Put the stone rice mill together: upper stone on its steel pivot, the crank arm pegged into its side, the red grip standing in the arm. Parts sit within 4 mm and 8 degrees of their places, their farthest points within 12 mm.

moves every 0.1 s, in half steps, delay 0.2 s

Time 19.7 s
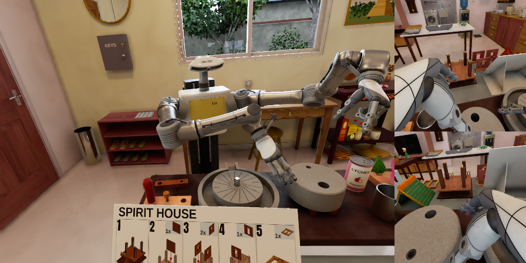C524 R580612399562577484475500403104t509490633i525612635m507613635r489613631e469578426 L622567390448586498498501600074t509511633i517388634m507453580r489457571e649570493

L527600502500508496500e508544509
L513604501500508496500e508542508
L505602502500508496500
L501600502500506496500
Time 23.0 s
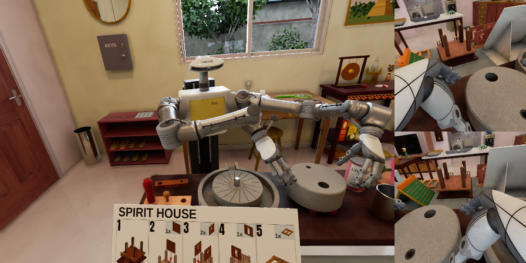C524 R580614399562577484475500403104t509490633i525612635m507613635r489613631e469580426 L629614390454588505510500599104t509511633i525387635m506388636r489387631e652591499

R510536498 L480536504
R514520498 L476520506
R519508498 L475506507
R522500499 L472500506
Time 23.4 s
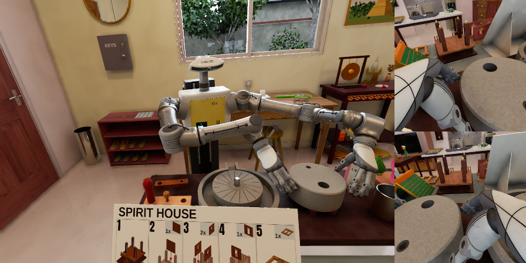C524 R583623398562577484475500403104t509490633i525612635m507613635r489613631e471585427 L626623390453588505510500599104t509511633i525387635m506388636r489387631e652596500

R525496498e529508507 L470498506i501502501
R526496500m500498500r500498500e529510507 L469498509t501495501i502506502m500502500r500503500e499500498
R524496500m500495500r500495500 L469498509t501492501i504507503m500505500r500505500
R525496502m500499500r500495500 L468498507t501495502r500505500
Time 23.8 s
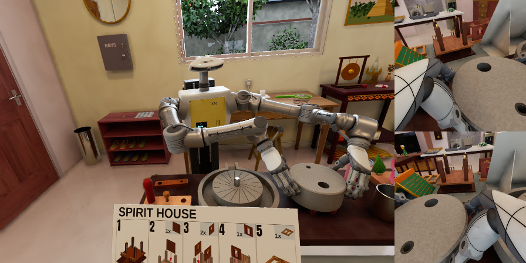C524 R586624397562577484474500404104t508485631i521619632m506613635r489613631e475586428 L622624391454589504509500600104t508512632i520381632m506388636r489387631e653596501

R525496502t501517506i504488505m501498501 L466498506t501491503i506510504m501500500r500504500
R528496503t501519506 L462498508t501476505i506518506m501504500
Rt501519507r500499500 Lt502461506i506525508m501508501
Rt501520507 Lt502452504i506530508m502512501
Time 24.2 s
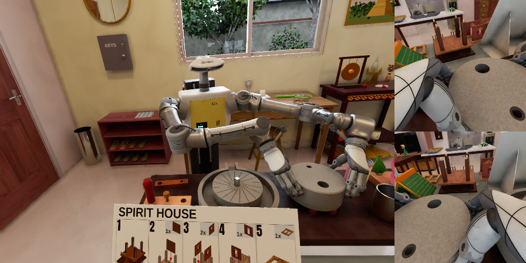C524 R588624396561577484474500403104t507478628i519620632m505613635r489608631e476586428 L621624391453588504508500600104t508517631i517379631m505389635r489393631e653596502

Lt502453504
Lt502453504
R524494505t501520507 L463498505t502454504
R524490505 L463494505t502454504
R524482505 L463486505t502454504
